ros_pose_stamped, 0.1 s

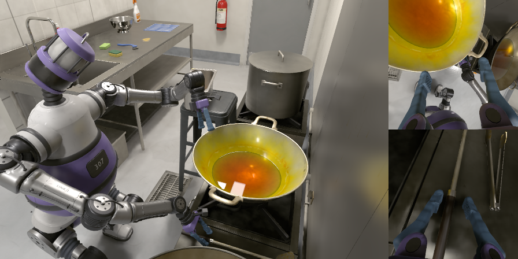R 644 19 140, 66 2 -75, 4 -100 0, 44. L 543 283 525, 37 -30 -88, 60 -64 47, 100. Camera 847 -606 1172, -31 76 -57, 93 37 -1
right_pose: {position: {x: 0.6439, y: 0.0195, z: 0.1398}, orientation: {x: -0.937, y: -0.020, z: -0.350, w: 0.006}}
right_gripper: {position: 0.0436}
left_pose: {position: {x: 0.5432, y: 0.2832, z: 0.5251}, orientation: {x: 0.899, y: 0.363, z: 0.117, w: 0.214}}
left_gripper: {position: 0.0997}

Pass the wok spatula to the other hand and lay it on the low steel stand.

right_pose: {position: {x: 0.6409, y: 0.0164, z: 0.1788}, orientation: {x: -0.938, y: -0.019, z: -0.346, w: 0.006}}
right_gripper: {position: 0.0835}
left_pose: {position: {x: 0.5429, y: 0.2831, z: 0.5254}, orientation: {x: 0.899, y: 0.363, z: 0.117, w: 0.214}}
left_gripper: {position: 0.1000}
